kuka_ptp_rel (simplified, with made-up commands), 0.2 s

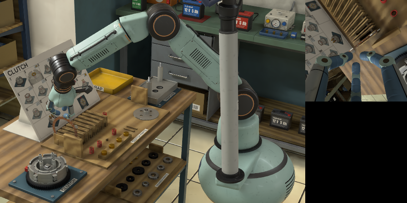R joints -35 34 83 -38 60 -52, 545 233 177, 33 -35 -88, -21 88 -43, 17, tips 0 -16 146, 14 9 147, -14 8 146. Torso joints 293. Base. Camera -476 1502 1049, 41 -79 -46, -88 -47 3

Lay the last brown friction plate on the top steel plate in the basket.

PTP_REL {A1 3.80, A2 0.30, A3 -3.51, A4 9.18, A5 0.86, A6 -5.41}
GRIP(16.7)
